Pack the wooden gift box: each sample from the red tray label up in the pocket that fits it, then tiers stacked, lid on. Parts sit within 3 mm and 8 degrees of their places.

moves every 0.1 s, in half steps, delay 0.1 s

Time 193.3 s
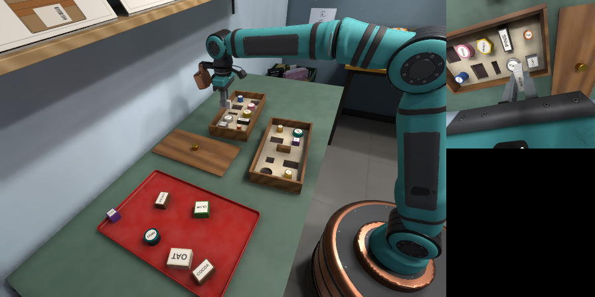C541 R498616453500600499463499407014

R529526573
R521530552
R513528527
R508524514502500499500
R503518503
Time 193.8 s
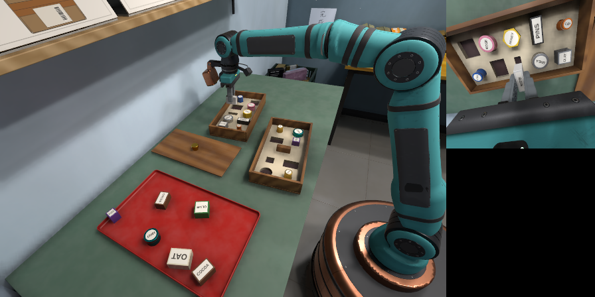C541 R503623467500600499463499407014

R502514499
R501508497
hold
hold
hold
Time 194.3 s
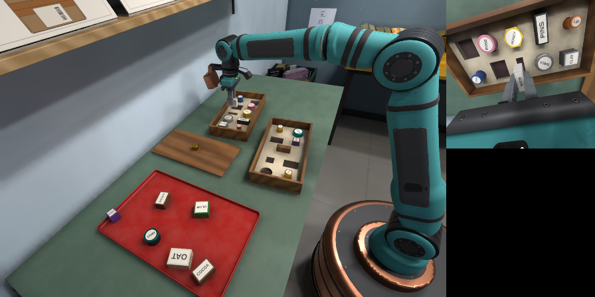C541 R504626467500600500463500407014

hold
hold
R501496497
R500496496
hold
R500496496
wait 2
R501518497
R501538497
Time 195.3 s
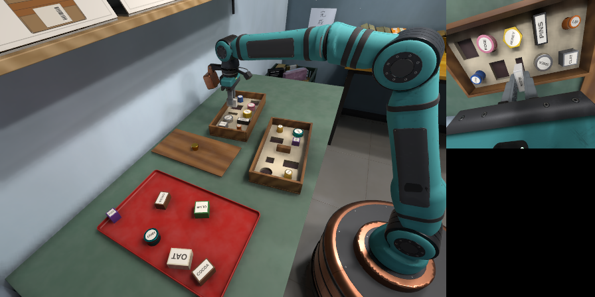C541 R503626467500600500463500407014

R501550497
R502542499
R502528499
R502518499
R501510497
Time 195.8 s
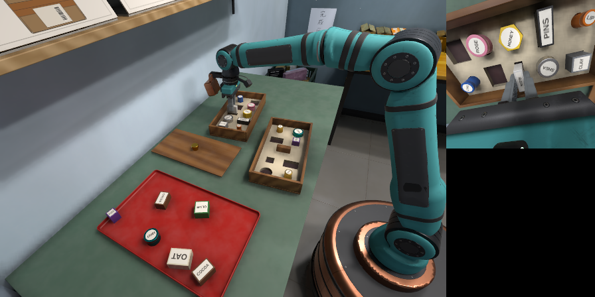C541 R503635467500600500463500407014

R501508497
R501504497
hold
hold
hold
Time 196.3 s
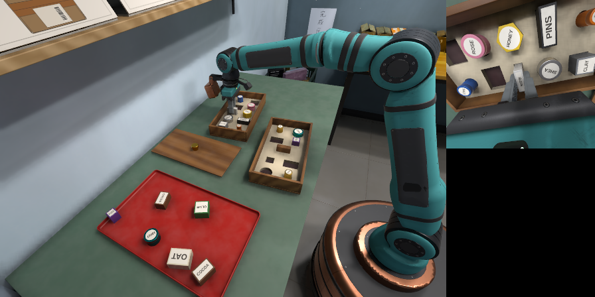C541 R503637467500600500463500407014

R503502497
R501508497
R501510497
R501506497500500500510
R501500497500500500508
hold
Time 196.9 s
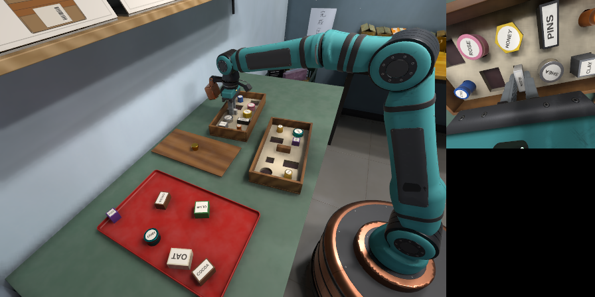C541 R503639467500600500463500407024

hold
R502494499
R502484499
R502468499
R501446497
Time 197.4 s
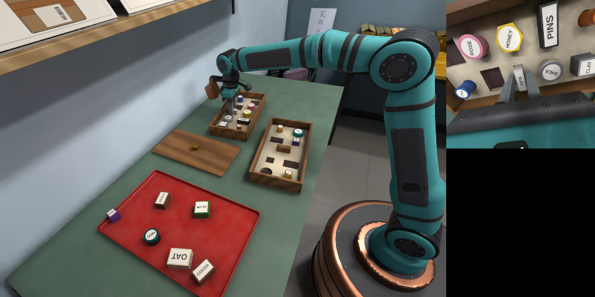C541 R503637467500600500463500407022

R500428494
R492420475500498500500
R482422449500496500500
R469440415500492500500
R458458392500488500531
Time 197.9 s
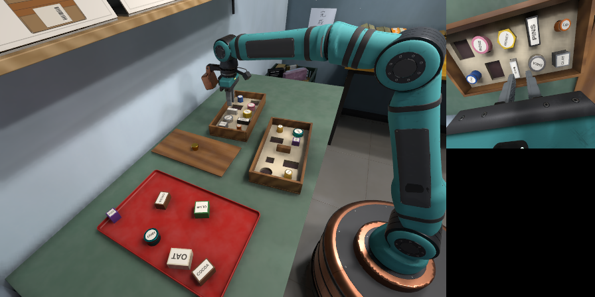C541 R501622460500600500465500406022

R452478375500484500500
R449490372500482500500
R449494372501480502500
R450496371499480502500
R450496370498480500500
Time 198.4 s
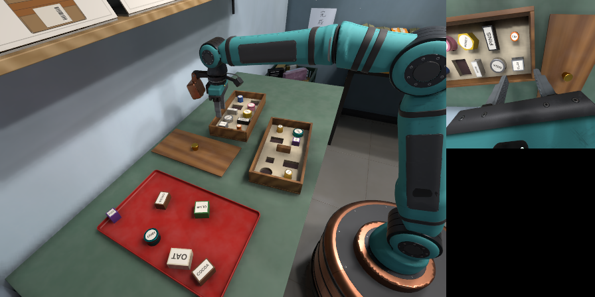C541 R489619432500600501479501402053

R451498370498480500500
R449498371500480500500
R449498370500478500500
R450496371498478500500
R450496370498478500500
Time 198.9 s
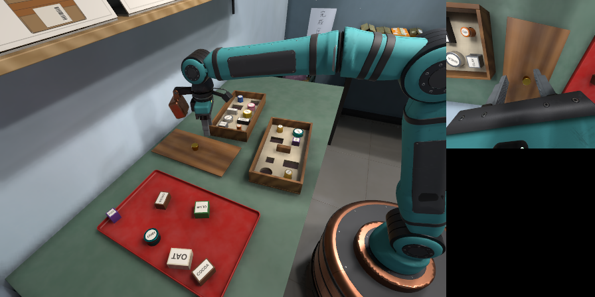C541 R478619404501600501495501400053

R451496370498478502500
R449498371500478502500
R450498371498478500500
R450498373498480500500
R450498373498480500500
